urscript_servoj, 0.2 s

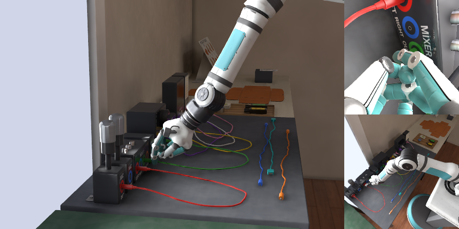R joints -23 69 82 58 -16 33, 746 224 43, 64 1 -77, 25 -95 20, 16, tips 0 17 119, 0 -9 145, -3 8 143, 17 -13 97, 23 8 76. Torso joints 813. Base. Camera 407 1730 519, 18 -96 -21, -98 -19 0
servoj([-0.3961, 1.2032, 1.4355, 1.0101, -0.2840, 0.5684])
rq_move(230)
set_thumb([0.000, 0.017, 0.119])
set_index([0.000, -0.009, 0.145])
set_middle([-0.003, 0.008, 0.143])
set_ring([0.017, -0.013, 0.097])
set_little([0.023, 0.008, 0.076])
set_torso([0.813])
set_base([0.000, 0.000, 0.0000])

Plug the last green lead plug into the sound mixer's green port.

servoj([-0.3877, 1.2316, 1.3907, 1.0220, -0.2749, 0.5458])
rq_move(223)
set_thumb([0.000, 0.028, 0.100])
set_index([0.001, 0.004, 0.144])
set_middle([0.004, -0.001, 0.144])
set_ring([0.012, -0.017, 0.094])
set_little([0.020, 0.007, 0.094])
set_base([0.000, 0.000, -0.0001])
